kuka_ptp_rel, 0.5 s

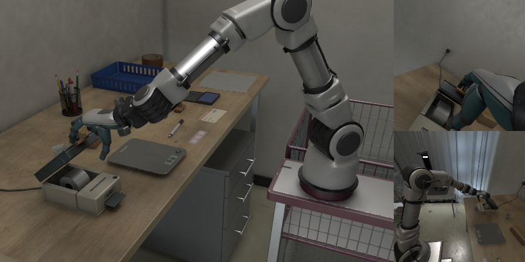R joints 49 24 1 105 88 -35 -64, 642 -679 1057, 0 -39 -92, 0 -92 39, 73, tips 15 3 124, 24 91 125, 6 91 125, -10 41 66. Camera 1393 -60 1579, -82 -35 -45, -39 92 1

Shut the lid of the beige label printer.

PTP_REL {A1 -4.34, A2 1.79, A3 -0.18, A4 10.19, A5 -13.61, A6 -5.66, A7 20.01}
GRIP(72.7)
